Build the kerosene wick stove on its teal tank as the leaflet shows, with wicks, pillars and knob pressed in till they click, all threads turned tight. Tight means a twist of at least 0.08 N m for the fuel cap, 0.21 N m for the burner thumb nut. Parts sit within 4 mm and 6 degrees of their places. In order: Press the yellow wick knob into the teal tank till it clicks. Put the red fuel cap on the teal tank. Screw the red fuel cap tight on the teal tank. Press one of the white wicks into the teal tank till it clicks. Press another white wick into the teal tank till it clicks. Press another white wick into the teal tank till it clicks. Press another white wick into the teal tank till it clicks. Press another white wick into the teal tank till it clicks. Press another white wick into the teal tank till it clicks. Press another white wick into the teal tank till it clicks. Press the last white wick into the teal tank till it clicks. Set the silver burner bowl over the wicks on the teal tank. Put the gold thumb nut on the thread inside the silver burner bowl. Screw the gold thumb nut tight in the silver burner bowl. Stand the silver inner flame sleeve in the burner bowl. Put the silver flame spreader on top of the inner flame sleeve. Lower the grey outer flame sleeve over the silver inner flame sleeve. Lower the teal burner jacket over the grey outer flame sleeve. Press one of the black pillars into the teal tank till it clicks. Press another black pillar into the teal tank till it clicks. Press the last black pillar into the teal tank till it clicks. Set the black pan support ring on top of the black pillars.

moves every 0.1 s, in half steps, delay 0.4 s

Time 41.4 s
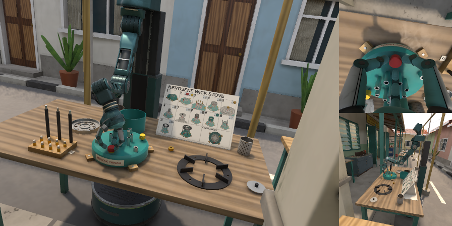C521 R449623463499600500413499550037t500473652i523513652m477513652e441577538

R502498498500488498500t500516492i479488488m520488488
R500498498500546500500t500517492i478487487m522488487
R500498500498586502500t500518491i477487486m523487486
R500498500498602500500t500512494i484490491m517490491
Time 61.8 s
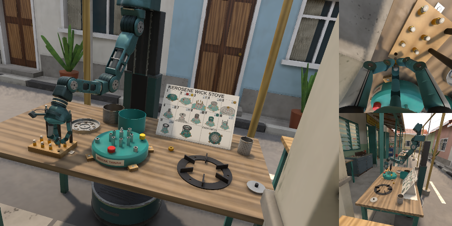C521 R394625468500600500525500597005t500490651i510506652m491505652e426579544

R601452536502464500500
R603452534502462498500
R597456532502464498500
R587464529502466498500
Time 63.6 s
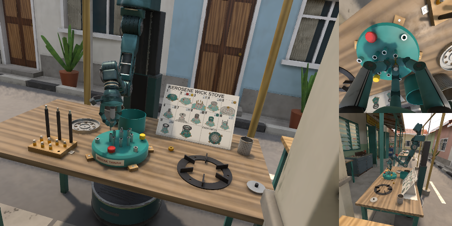C521 R443608485500600500466500594005t500490651i510506652m491505652e442587557

R500524500i453474440m547475440
R500524500i453474440m547475440
R500520500i453474440m547475440
R500512500i453474440m547475440
Ri453474440m547475440
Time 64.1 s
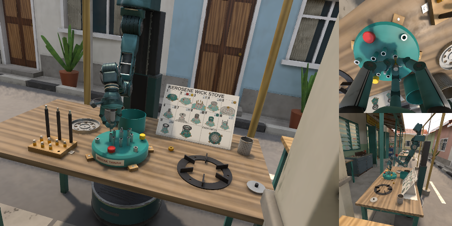C521 R443611485499600503466496594005t500490651i510506652m491505652e443587556

Ri453474440m547475440
Ri453474439m547475439
Ri453475439m547475439
Ri453475440m547475440
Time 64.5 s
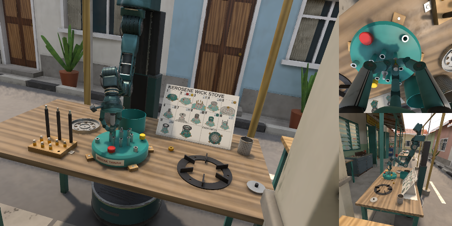C521 R443615485499600503466496594005t500490651i510506652m491505652e443588558

R500506500i453475440m547475440
R500516500i453475440m547475440
R500522500i453475440m547475440
R500524500t500539467i453475440m547475440
R500524500i453475440m547475440
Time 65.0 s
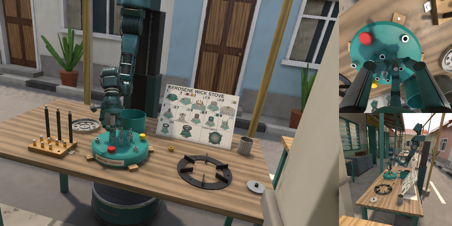C521 R443615485499600503466496594005t500490651i510506652m491505652e443588558

R500528500i453475440m547475440
R500530500t500540464i454473441m546474441
hold
hold
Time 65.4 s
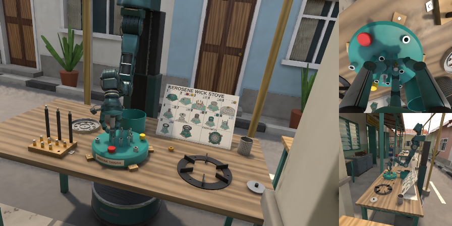C521 R443618485499600502466497594005t500490651i510506651m491505651e443588559

hold
R500514498t500523485i470483476m530483476
R500502498t500500501i499500500m501500500
R500500498t500499500i501500500m499500500
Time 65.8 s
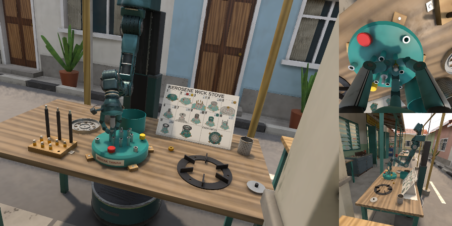C521 R443618485499600502466498594005t500490650i510506651m491505651e443588559

Rt500499500
Rt500499499i500500499m500500499
Rt500498499i501500499m500500499
Rt500498499m499500499
hold
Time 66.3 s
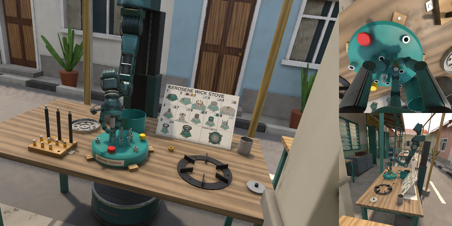C521 R443618485499600503466497594009t500488651i512507652m488507652e443588559

R500498500t500501500
R500488500
R500476500t500500501i501501500
R500458500t500499500m499500500
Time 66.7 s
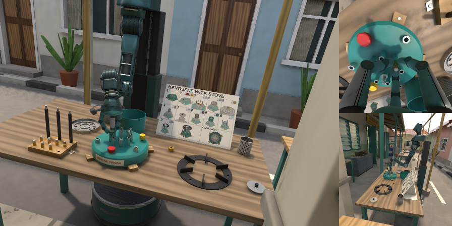C521 R443618485499600503466497594012t500486650i513507652m487507652e443588559

R496446500t500498500i502501500m498501500
R482444496500506500500t500497501i502501501m497502501
R461452491500514500500t500496502i502501501
R433472486498526500500i502501501
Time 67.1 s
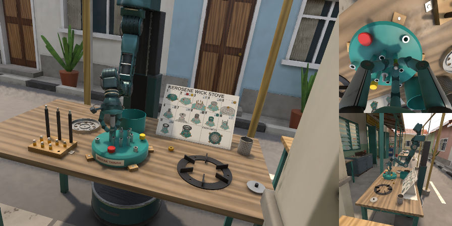C521 R443616485499600503466497594012t500486650i513508651m487508651e443588558

R412492481496532498500t500498501
R408504482496532498500
R418504483498528500500
R441502487498520502500t500499500
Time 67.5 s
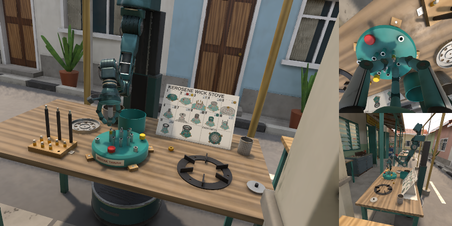C521 R440605484499600503470497595018t500483651i515509652m484509652e441585552

R463502493500512502500
R484500497
R496500498
hold
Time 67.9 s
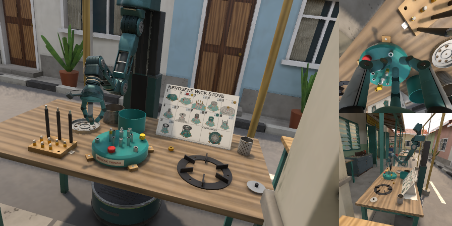C521 R422604480500600501491499600020t500481652i516509652m484509652e435584550

hold
B496500500
B487500500
B478500500
R502496506498500500500 B478500500
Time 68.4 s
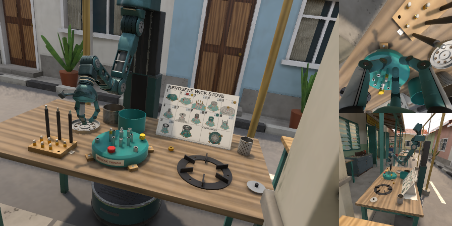C521 R417605479500600501497499600021t500481652i516509652m484509652e434583549

hold
hold
hold
hold
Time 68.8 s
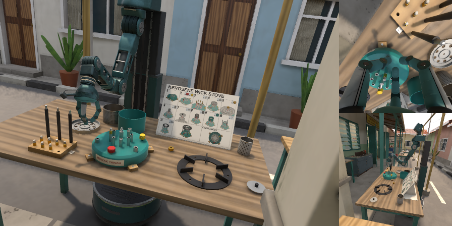C521 R418605482500600501497499600021t500481652i516509652m484509652e435583553

hold
hold
hold
hold
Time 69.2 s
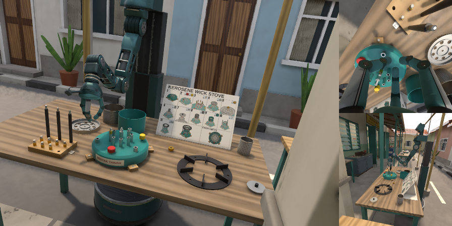C521 R420605486500600500497500600021t500481652i516509652m484509652e436583556

hold
hold
R500498500
R500486502
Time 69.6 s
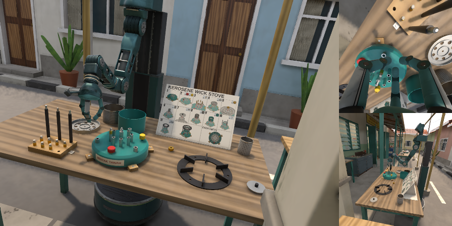C521 R420604487500600500497500600021t500481652i516509652m484509652e436583556

R496478496500502500500
R484482477500504500500
R468498456500506500500
R452520436500510500500
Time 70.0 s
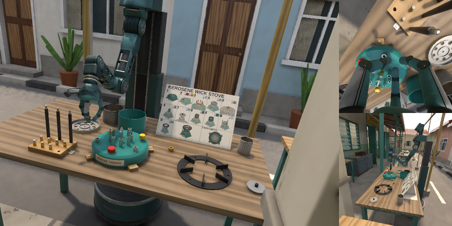C521 R420605486500600501497499600021t500481652i516509652m484509652e436583556

R440540429500512500500
R424552436498516500500
R412556451498520500500
R402556476498524500500
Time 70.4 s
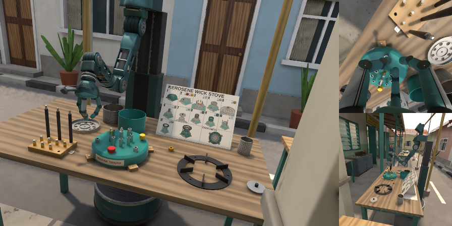C521 R417602482500600500499500600021t500481652i516509652m484509652e434580551

R397556495498526502500
R406562508498524502500
R427568510498518500500
R456572508498510500500
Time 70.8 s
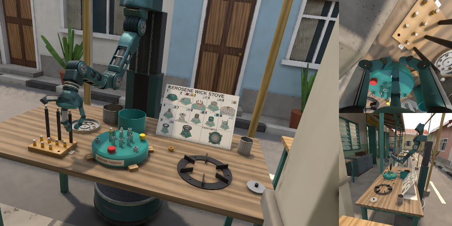C521 R402611469500600501510499600021t500481652i516509652m484509652e428574544

R482570503498506502500t500502500i498499500m502499500
R498556500t500504500i496498500m504498500
R502540500t500504500
R502518500t500504500i496497500m504498500
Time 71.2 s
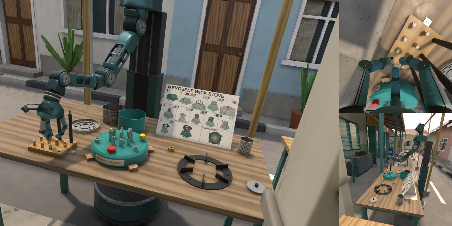C521 R384624469501600501526499597021t500481652i516509652m484509652e420571543

Rt500504500i496497500m504498500
R500500500t500504500i495497500m504498500
Rt500501500i498499499m502499499
Rt500517490i477487483m523487484
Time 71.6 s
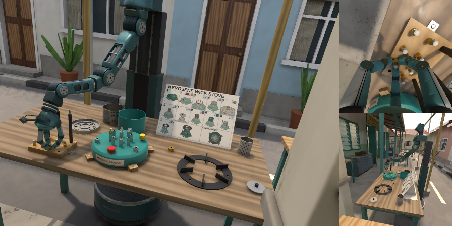C521 R381635469500600500528500596014t500484652i514508653m487508652e419570543

Rt500533475i460477459m539477460
Rt500541463i454474440m546474440
Ri455474442m545474442
R500498500t500539465m545474443
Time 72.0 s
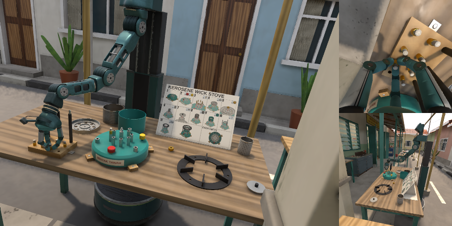C521 R382636470500600500528500596010t500486653i512507654m488507653e419570543

R500488500t500538466i455474443
R500474500
R502458500500496500500
R510444501500492500500
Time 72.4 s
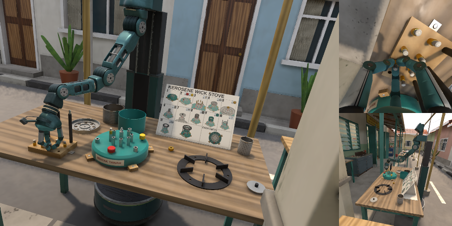C521 R382636470500600500528500596005t500489651i510506651m490506651e419571543

R534440503500484500500
R565442507500474500500
R589450511502464500500
R603456511502456500500
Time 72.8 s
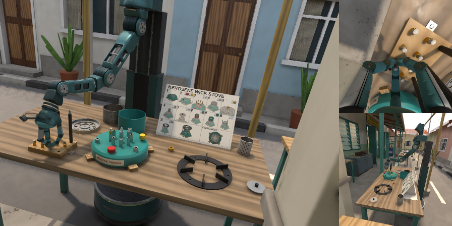C521 R382632470500600500527500596005t500490650i510506651m490506651e420571544

R607460513502450498500
R609460513502446498500
R609460513500444498500
R609462513500444498500
